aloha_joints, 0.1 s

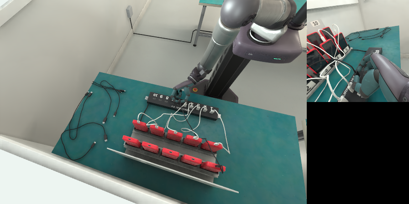R joints 40 67 -11 119 -14 -72 74, 430 -317 50, 81 10 -58, 16 -99 5, 5, tips 18 32 108, 19 58 109, 7 45 63, -10 43 56, -22 42 51. Torso joints 744. Base. Camera 792 -313 754, -42 -18 -89, -29 96 -6
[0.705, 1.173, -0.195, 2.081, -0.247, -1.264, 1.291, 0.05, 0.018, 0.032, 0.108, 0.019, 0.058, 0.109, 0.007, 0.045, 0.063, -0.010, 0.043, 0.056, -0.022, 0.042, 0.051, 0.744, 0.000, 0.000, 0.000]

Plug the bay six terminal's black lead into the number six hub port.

[0.723, 1.179, -0.222, 2.052, -0.349, -1.262, 1.309, 0.00, 0.019, 0.051, 0.095, 0.022, 0.039, 0.095, 0.007, 0.045, 0.063, -0.010, 0.043, 0.056, -0.022, 0.042, 0.051, 0.744, 0.000, 0.000, 0.000]
